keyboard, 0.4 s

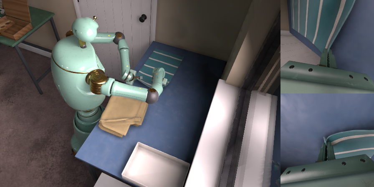R 152 1295 1135, 12 96 26, -91 0 41, 4. L -41 1290 1213, 27 76 59, -31 65 -69, 3. Base. Camera 1338, 0 77 63, 100 0 0

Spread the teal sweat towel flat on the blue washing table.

R> a11 f13 s22 k1 j1 x4 L> a9 f12 s22 x3
